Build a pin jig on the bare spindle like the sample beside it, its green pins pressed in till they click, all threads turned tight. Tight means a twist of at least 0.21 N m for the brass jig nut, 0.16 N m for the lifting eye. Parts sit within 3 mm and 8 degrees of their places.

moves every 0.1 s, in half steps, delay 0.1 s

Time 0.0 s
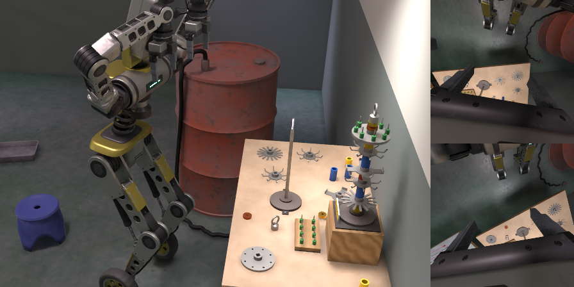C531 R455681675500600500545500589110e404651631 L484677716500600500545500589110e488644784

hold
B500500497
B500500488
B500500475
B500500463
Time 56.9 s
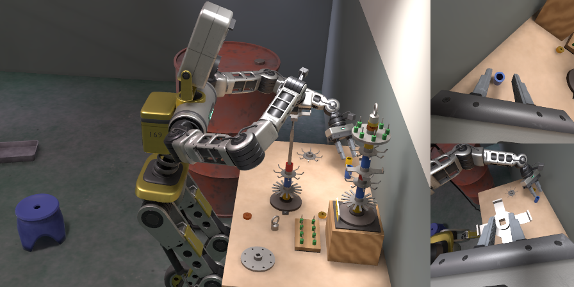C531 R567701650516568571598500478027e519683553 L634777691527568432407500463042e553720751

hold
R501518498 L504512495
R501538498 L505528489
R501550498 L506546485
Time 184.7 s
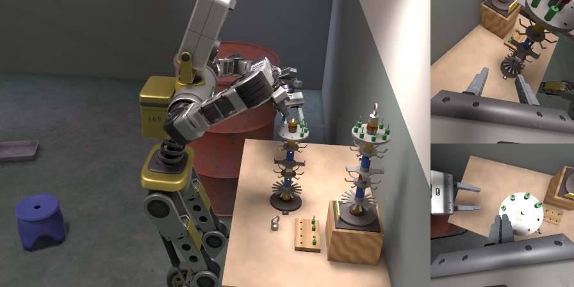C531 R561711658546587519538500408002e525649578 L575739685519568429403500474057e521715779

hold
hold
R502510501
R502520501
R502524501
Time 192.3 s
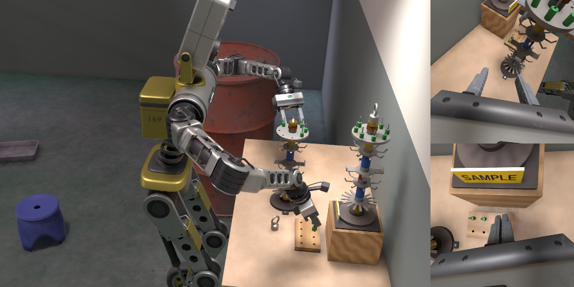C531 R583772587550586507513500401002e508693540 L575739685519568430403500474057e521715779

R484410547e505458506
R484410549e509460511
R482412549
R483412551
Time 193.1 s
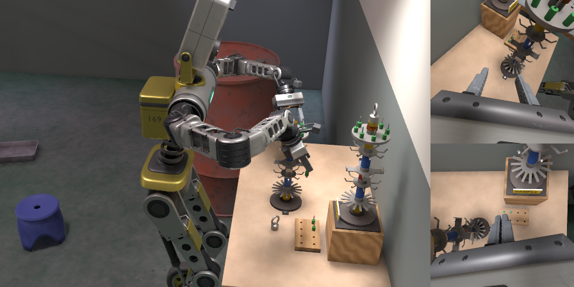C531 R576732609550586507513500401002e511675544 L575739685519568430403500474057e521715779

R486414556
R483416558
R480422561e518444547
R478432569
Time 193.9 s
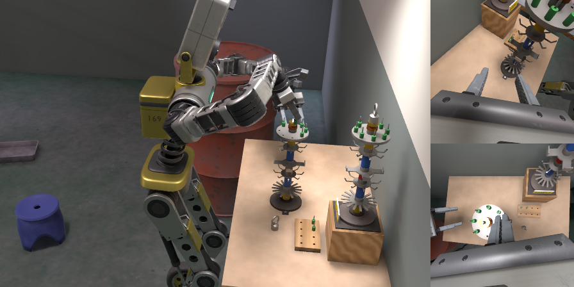C531 R567701636550587506513500401002e520654563 L575739685519568429403500474057e521715779

R499534504
R502540501
R500540500
R500526500
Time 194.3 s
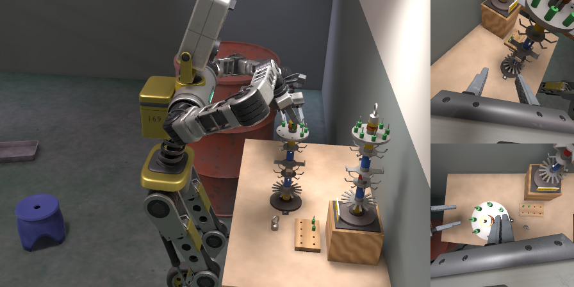C531 R567708637550587506513500401002e522656564 L575739685519568429403500474057e521715779

hold
hold
hold
R500510500
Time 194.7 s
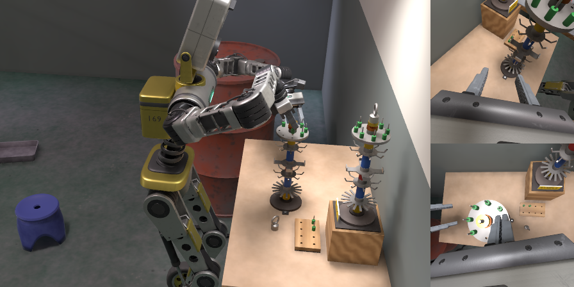C531 R567711637550587506513500401002e523657564 L575739685519568429403500474057e521715779

R500520500
R500524500e504504501
R502524501e503504503
R502526501e506508502
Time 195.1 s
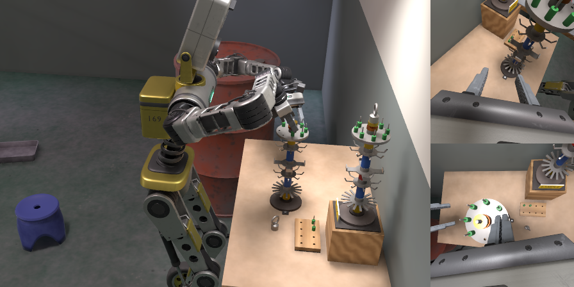C531 R567715637550586506513500401002e524658564 L575739685519568430403500474057e521715779

R504530499
R504526499
R504524499
R502514501
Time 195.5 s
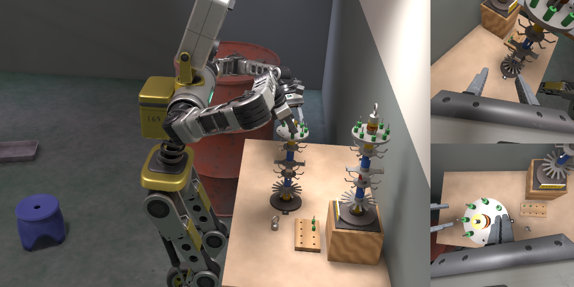C531 R567716637551586506513500401002e524659564 L574738685519568429403500474057e521715779

R500502500
R498500499
hold
hold
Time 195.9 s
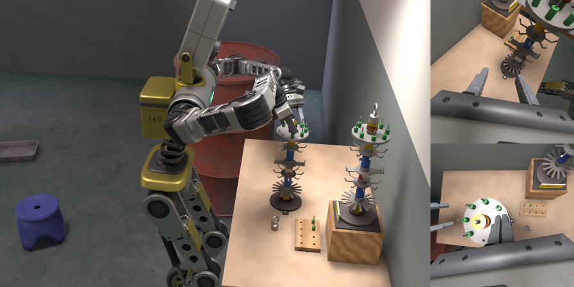C531 R567716637550586506513500401002e524659564 L575739685519568429403500474057e521715779

hold
R498500499499500502514
hold
R500500500500500500500
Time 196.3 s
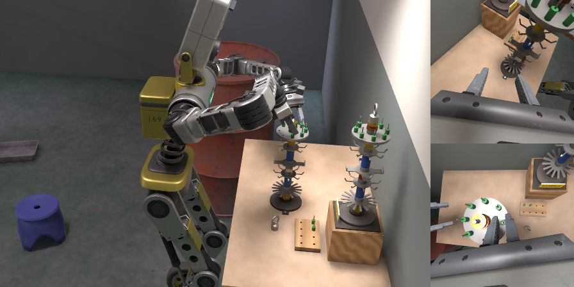C531 R567716637549587506513500401016e524659564 L575739685519568429403500474057e521715779

hold
R500496500
R500480500
R500462500
R500458500
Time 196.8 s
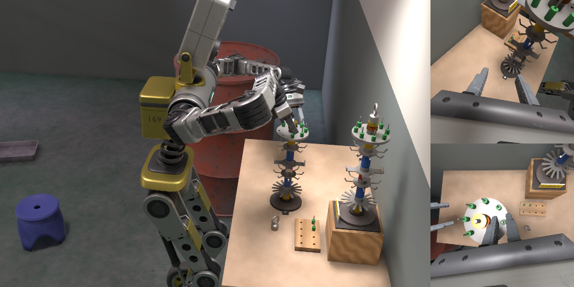C531 R567714637550587506513500401016e523658564 L575739685519568429403500474057e521715779

R502462499
R505470491
R508482479500502500500
R513512456500506500500
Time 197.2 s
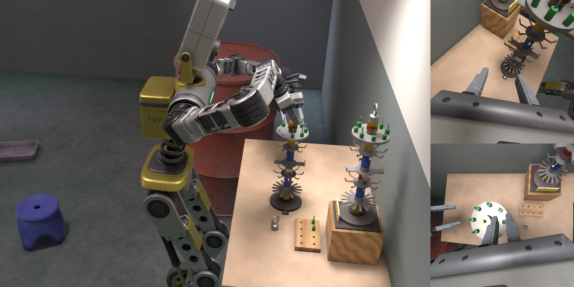C531 R567706637550587506513500401016e521656563 L575739685519568429403500474057e521715779

R521544435499508502500e481528457
R520568431499508502500
R516580436500508500500
R514586444500506500500
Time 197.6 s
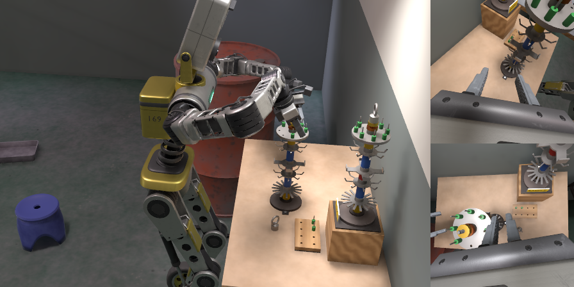C531 R571714624549587504508500400016e518662555 L575739685519568429403500474057e521715779

R513590449500506500500
R512594460500506500500e498546479
R513598468e504542487
R514598473500502500500e509548492
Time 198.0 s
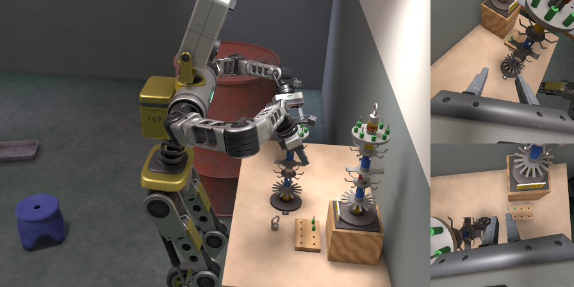C531 R574734613549587501503500400016e516673548 L575739685519568430403500474057e521715779

R512598472501502498500e506546493
R512598472501504498500
R514598475
R514596475
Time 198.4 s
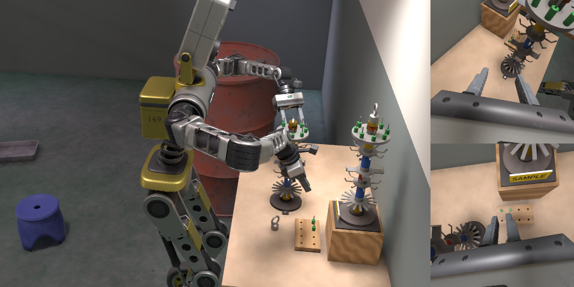C531 R577756607550587501501500400016e518683547 L575739685519568430403500474057e521715779

R512590479498502499500
R512570487e514532508
R510548495
R506524500
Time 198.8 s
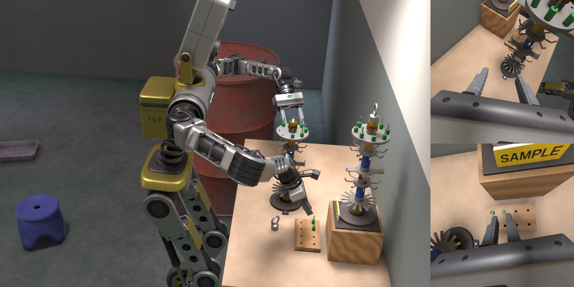C531 R580775603550587499500500400016e520694548 L575739685519568430403500474057e521715779

R502508501
hold
hold
R515508500
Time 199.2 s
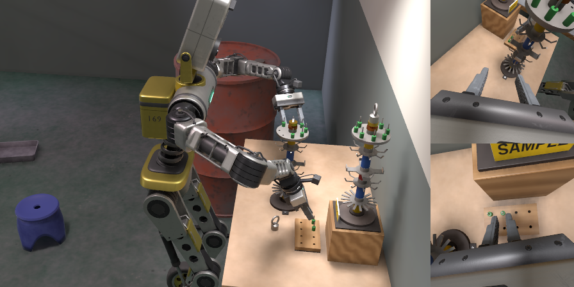C531 R581779602550587499499500400016e521695549 L575739685519568429403500474057e521715779

R527518500
R527530500
R521536500
R513534499
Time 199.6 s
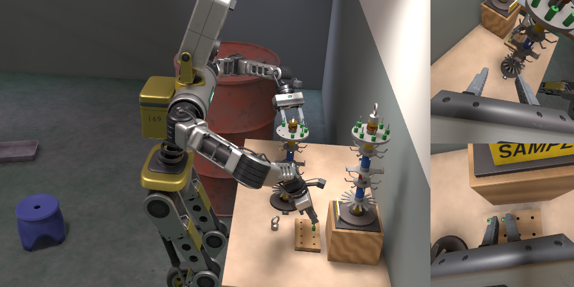C531 R586784602550587499499500400016e524698551 L575739685519568430403500474057e521715779

R504526501
R500514500e503502503
hold
R500500500
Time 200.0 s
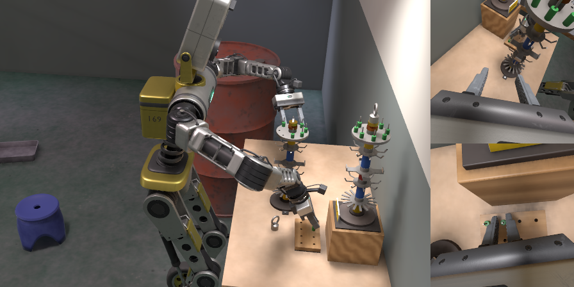C531 R587788602550587499499500400016e525701553 L575739685519568430403500474057e521715779

hold
R500500500500500500484
R500500500
hold
hold
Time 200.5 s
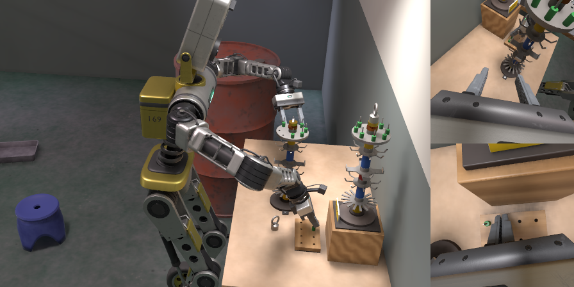C531 R587788602550587499499500400002e525701553 L575739685519568429403500474057e521715779

hold
hold
R500482500
R500462500
R500458500
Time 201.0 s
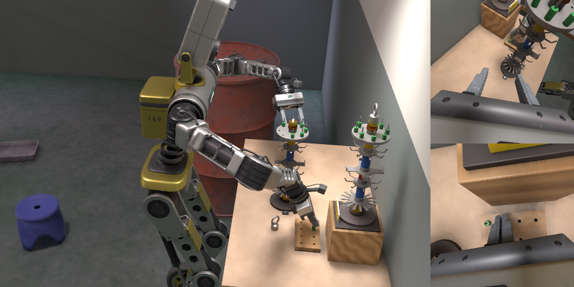C531 R587787602550587499500500400002e525700553 L575739685519568429403500474057e521715779

R500464500
R498466501
R494458505e493472494 Le500498500
R484436512e492460493
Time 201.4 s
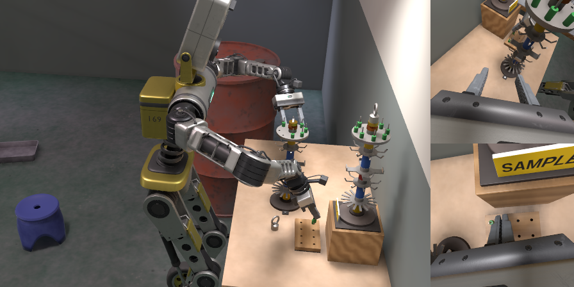C531 R586778603550587499499500400002e523695551 L575739685519568429403500474057e521715779

R474418518e483454487
R469408522500498500500e481452488
R466406524e483452493
R466406525e485452496
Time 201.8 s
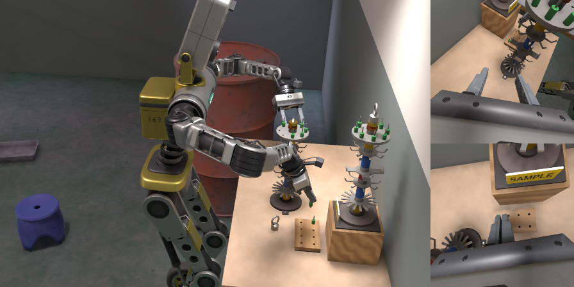C531 R581761606550586500500500400002e520686548 L575739685519568429403500474057e521715779

R466406525e485454500
R466406524501498502500e481452501
R466406524e482448505
R466406525
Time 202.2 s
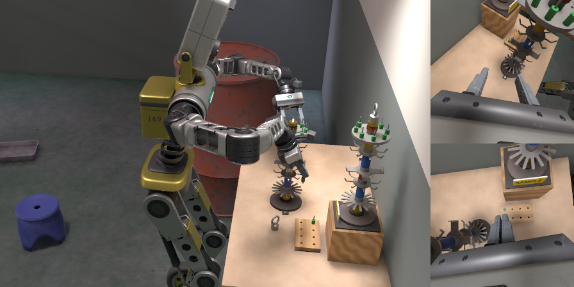C531 R574740612550587501501500400002e516675548 L575739685519568429403500474057e521715779

R468406526
R467408528499498502500
R467410536
R467418549499498504500e504446537
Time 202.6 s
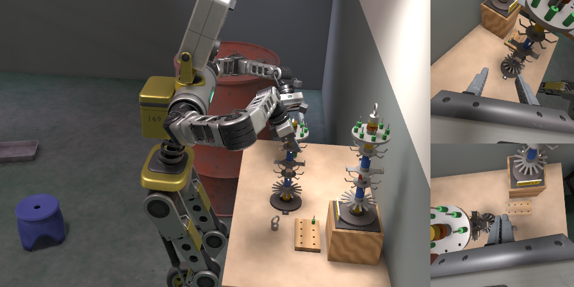C531 R566719617549587501502500400002e513665550 L575739685519568429403500474057e521715779

R469428564500496508500e513442549
R473440578500496508500
R477452585500498506500
R487472590501504498500
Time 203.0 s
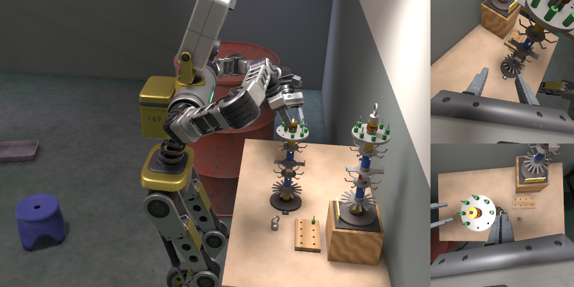C531 R559703631545589502504500400002e516653560 L575739685519568430403500474057e521715779

R497492589501508490500
R503512561501506490500
R502526530502504494500
R502532509e507500512
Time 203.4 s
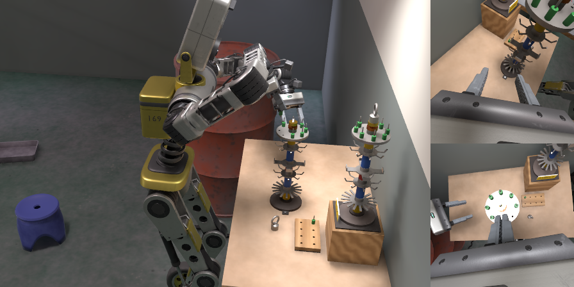C531 R557700649549587499500499400002e522645577 L575739685519568429403500474057e521715779

R499534502501500498500
R500538500
R501542498
R500526500
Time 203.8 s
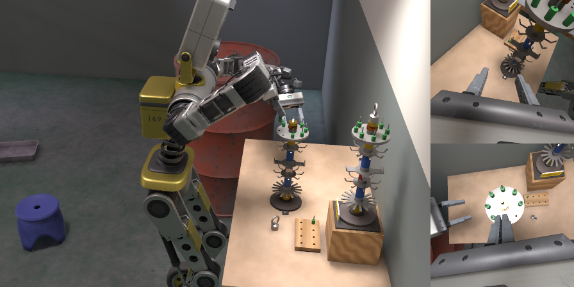C531 R557708650550586500499500400002e524646579 L575739685519568429403500474057e521715779

hold
hold
R500500500
R500502500
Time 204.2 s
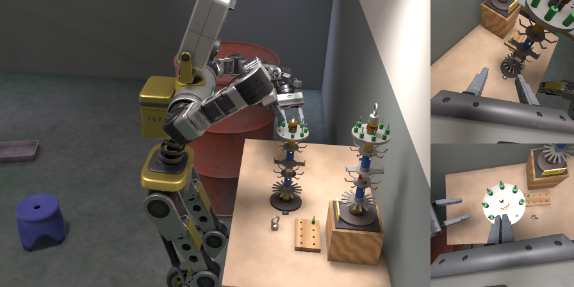C531 R557711650550587500499500400002e525647580 L575739685519568429403500474057e521715779

R500512500
R500520500
R502524501
R502524501
